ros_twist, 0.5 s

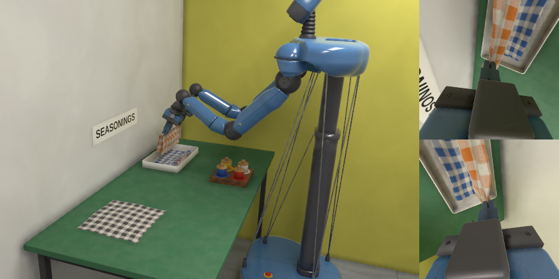R 702 -84 999, 43 1 -90, 90 0 43, 3. L 702 114 999, 43 -1 -90, -90 0 -43, 2. Base. Camera -75 1928 1614, 27 -91 -31, -96 -29 4

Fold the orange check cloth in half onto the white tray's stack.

right_twist: {linear: {x: 0.052, y: 0.003, z: -0.024}, angular: {x: 0.00, y: 0.00, z: 0.00}}
right_gripper: {position: 0.005}
left_twist: {linear: {x: 0.054, y: 0.003, z: -0.025}, angular: {x: 0.00, y: 0.00, z: 0.00}}
left_gripper: {position: 0.003}
cmd_vel: {linear: {x: 0.000, y: 0.000}, angular: {z: 0.000}}
